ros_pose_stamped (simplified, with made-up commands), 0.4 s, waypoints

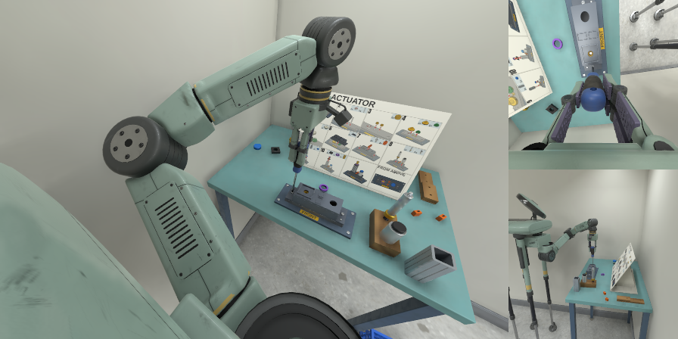R 609 137 202, 1 -1 -100, -99 14 -1, 31. Base. Camera 225 45 486, 62 40 -68, 54 -84 0
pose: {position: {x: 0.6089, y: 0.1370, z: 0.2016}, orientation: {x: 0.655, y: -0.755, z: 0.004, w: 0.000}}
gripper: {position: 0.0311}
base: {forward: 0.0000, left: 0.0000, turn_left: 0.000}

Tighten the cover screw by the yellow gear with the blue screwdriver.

pose: {position: {x: 0.6103, y: 0.1381, z: 0.1995}, orientation: {x: 0.265, y: -0.964, z: -0.001, w: 0.002}}
gripper: {position: 0.0000}
base: {forward: 0.0001, left: -0.0001, turn_left: 0.000}
